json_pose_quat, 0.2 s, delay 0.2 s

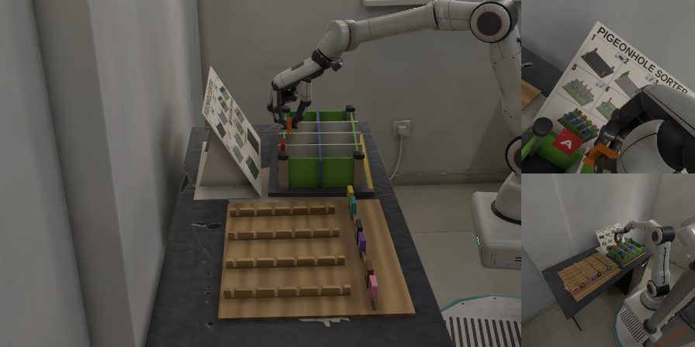R 713 -143 173, 7 3 -100, 99 10 7, 8, tips 20 51 177, 34 80 178, 8 82 178, -14 61 80, -31 60 72. Base. Camera 462 1778 941, 16 -89 -43, -99 -16 -3
{"arm": {"position": [0.713, -0.143, 0.173], "rotation": [0.017, 0.670, 0.742, 0.034], "gripper": 0.008, "thumb": [0.020, 0.051, 0.177], "index": [0.034, 0.080, 0.178], "middle": [0.008, 0.082, 0.178], "ring": [-0.014, 0.061, 0.080], "little": [-0.031, 0.060, 0.072]}, "base": [0.000, 0.000, 0.000]}

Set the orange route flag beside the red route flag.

{"arm": {"position": [0.737, -0.175, 0.159], "rotation": [0.024, 0.672, 0.739, 0.039], "gripper": 0.000, "thumb": [0.022, 0.066, 0.172], "index": [0.033, 0.073, 0.176], "middle": [0.009, 0.077, 0.176], "ring": [-0.014, 0.061, 0.079]}}
